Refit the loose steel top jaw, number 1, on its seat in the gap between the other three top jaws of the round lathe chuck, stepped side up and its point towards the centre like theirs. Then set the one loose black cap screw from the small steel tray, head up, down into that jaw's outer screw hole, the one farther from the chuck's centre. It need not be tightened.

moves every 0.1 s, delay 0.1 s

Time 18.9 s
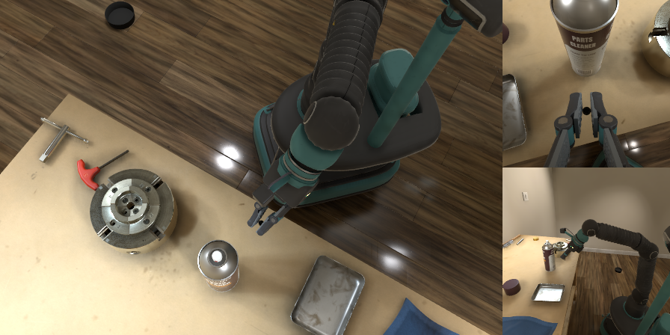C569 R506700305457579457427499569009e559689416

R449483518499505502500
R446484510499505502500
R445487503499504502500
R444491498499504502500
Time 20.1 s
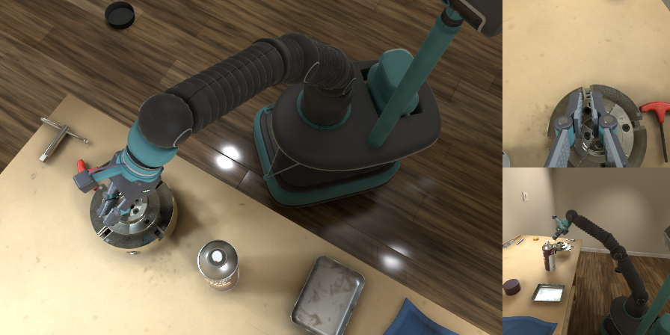C569 R441701307449577461439499579009e526706391

R497514500
R501507500
hold
hold
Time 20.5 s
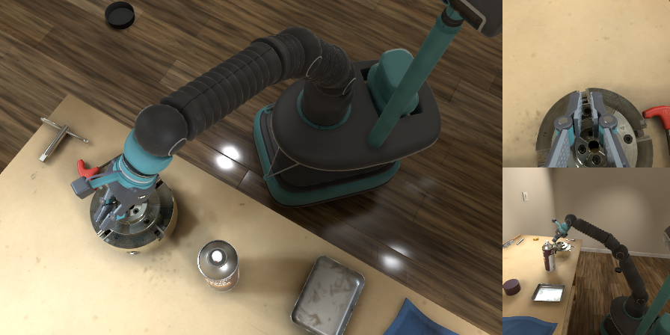C569 R439706306448576461440500580009e527704394

hold
hold
R500502500
R500505500
R500506500
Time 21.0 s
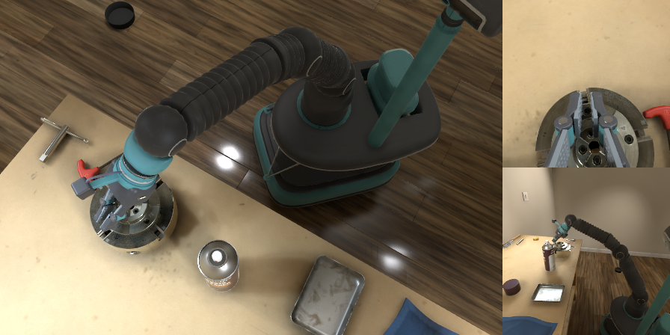C569 R439707306448576461440500580009e527704394

R501506500
R501504499
R500503499
R498502500
